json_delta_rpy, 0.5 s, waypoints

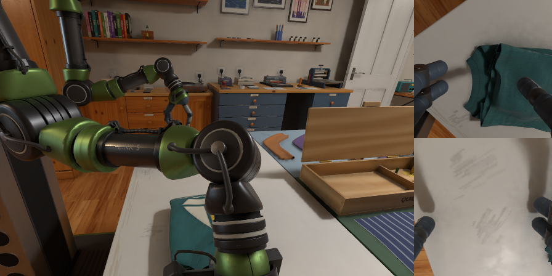R 508 -516 24, 0 -1 -100, -7 100 -1, 104, tips 0 -61 146, 12 60 147, -12 60 147. L 437 204 83, -3 -3 -100, 84 -55 -1, 73, tips 0 46 146, 12 -45 147, -12 -45 147. Base. Camera 445 -666 362, 13 92 -37, 99 -13 3

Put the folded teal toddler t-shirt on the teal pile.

{"right": {"position": {"x": -0.7, "y": -4.0, "z": 48.2}, "rotation": {"roll": 0.0, "pitch": -0.1, "yaw": 1.3}, "grip": 0.82, "thumb": {"thumb_x": 0.0, "thumb_y": 2.1, "thumb_z": 0.0}, "index": {"index_x": 0.0, "index_y": -1.3, "index_z": 0.0}, "middle": {"middle_x": 0.0, "middle_y": -1.3, "middle_z": 0.0}}, "left": {"position": {"x": 0.0, "y": -0.2, "z": 0.0}, "grip": 0.59, "thumb": {"thumb_x": 0.0, "thumb_y": 0.3, "thumb_z": 0.0}, "index": {"index_x": 0.0, "index_y": -0.4, "index_z": 0.0}, "middle": {"middle_x": 0.0, "middle_y": -0.4, "middle_z": 0.0}}, "base": {"forward": 0.0, "left": 0.1, "turn_left": 0.0}}
